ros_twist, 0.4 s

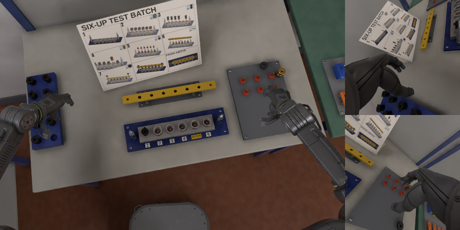R 541 -368 184, 0 0 -100, 100 0 0, 52, tips 13 7 105, 20 71 105, 6 72 105, -8 33 56, -18 32 50. L 568 328 149, -1 0 -100, -81 59 0, 52, tips 13 -7 105, 20 -71 105, 5 -71 105, -9 -34 55, -18 -33 50. Base. Camera 264 -34 1170, 25 -1 -97, -6 -100 0

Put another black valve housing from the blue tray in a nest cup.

right_twist: {linear: {x: 0.000, y: 0.001, z: 0.000}, angular: {x: 0.00, y: 0.00, z: 0.00}}
right_gripper: {position: 0.052}
right_thumb: {thumb_x: 0.000, thumb_y: 0.000, thumb_z: 0.000}
right_index: {index_x: 0.000, index_y: 0.000, index_z: 0.000}
right_middle: {middle_x: 0.000, middle_y: 0.000, middle_z: 0.000}
right_ring: {ring_x: 0.000, ring_y: 0.000, ring_z: 0.000}
right_little: {little_x: 0.000, little_y: 0.000, little_z: 0.000}
left_twist: {linear: {x: 0.058, y: 0.222, z: -0.036}, angular: {x: -0.01, y: -0.01, z: 0.26}}
left_gripper: {position: 0.052}
left_thumb: {thumb_x: 0.000, thumb_y: 0.000, thumb_z: 0.000}
left_index: {index_x: 0.000, index_y: 0.000, index_z: 0.000}
left_middle: {middle_x: 0.000, middle_y: 0.000, middle_z: 0.000}
left_ring: {ring_x: 0.000, ring_y: 0.000, ring_z: 0.000}
left_little: {little_x: 0.000, little_y: 0.000, little_z: 0.000}
cmd_vel: {linear: {x: 0.000, y: 0.000}, angular: {z: 0.000}}
